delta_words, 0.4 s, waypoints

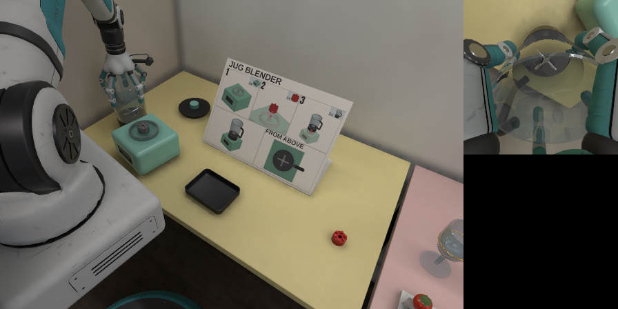R -350 581 888, -2 100 -1, -79 -2 -62, 112, tips 0 -60 147, 70 -21 146, 43 59 146, -38 45 147, -50 -22 146. Base. Camera 718, 2 70 71, 100 -3 0

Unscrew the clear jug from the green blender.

R right 3 up 11 near 10 tipaway 0 open 27t500485500i512493500m508511500r494515500l479498501 B501501500
